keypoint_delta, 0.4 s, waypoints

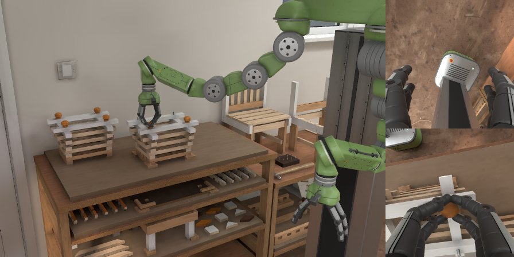R -188 544 1639, 0 100 0, -93 0 -37, 0, tips 20 -4 145, 18 8 145, -18 11 146, -18 -11 146. L 401 681 1046, 0 100 0, -77 0 64, 126, tips 18 74 147, 18 -74 147, -18 -74 147, -18 74 147. Base. Camera 770, 0 33 95, 100 -1 0

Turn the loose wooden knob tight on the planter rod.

R500500500498499484501499518t498508495i500485492m500483492r500517493 L500500500500500500500500500 B500500500
